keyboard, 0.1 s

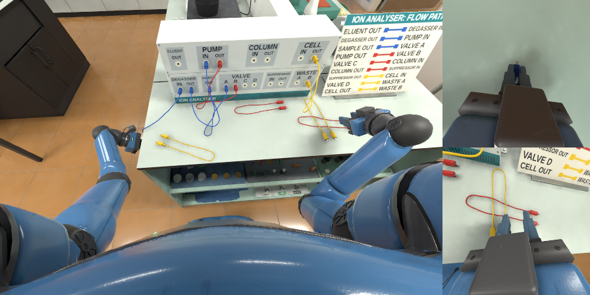R 462 469 393, 11 67 73, 91 -37 21, 30. L -359 753 435, 73 68 8, -11 0 99, 13. Base. Camera 1360, 0 87 50, 100 0 0

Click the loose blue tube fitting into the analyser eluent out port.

L> a2 r1 x13
